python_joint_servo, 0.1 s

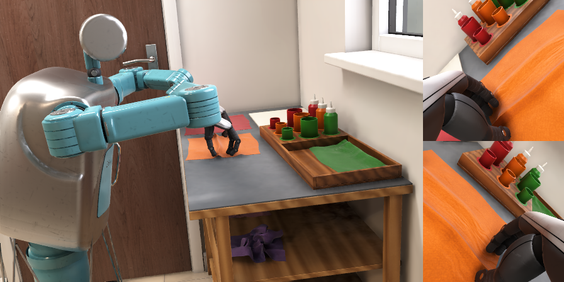R joints 117 -4 -92 101 58 -96 103, 513 103 16, -1 0 -100, 100 1 -1, 34, tips 15 25 125, 21 70 125, 4 79 125. L joints 113 82 -89 137 60 -71 60, 514 311 15, 0 0 -100, -100 0 0, 33, tips 15 -29 125, 21 -80 126, 4 -75 125. Torso joints 70. Base. Camera 428 -1249 442, 4 96 -28, 99 -7 -9
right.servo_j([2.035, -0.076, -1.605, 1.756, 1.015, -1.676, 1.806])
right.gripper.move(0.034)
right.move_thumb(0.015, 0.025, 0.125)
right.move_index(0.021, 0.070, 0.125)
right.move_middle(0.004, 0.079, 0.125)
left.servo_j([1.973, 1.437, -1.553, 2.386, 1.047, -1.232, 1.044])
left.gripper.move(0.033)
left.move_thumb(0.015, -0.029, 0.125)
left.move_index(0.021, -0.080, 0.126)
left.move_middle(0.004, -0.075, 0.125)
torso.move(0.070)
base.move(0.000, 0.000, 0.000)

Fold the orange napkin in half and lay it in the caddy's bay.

right.servo_j([2.032, -0.078, -1.611, 1.751, 1.010, -1.675, 1.807])
right.gripper.move(0.013)
right.move_thumb(0.016, 0.044, 0.120)
right.move_index(0.021, 0.059, 0.123)
right.move_middle(0.004, 0.072, 0.124)
left.servo_j([1.970, 1.436, -1.556, 2.380, 1.049, -1.228, 1.039])
left.gripper.move(0.018)
left.move_thumb(0.015, -0.034, 0.125)
left.move_index(0.021, -0.078, 0.126)
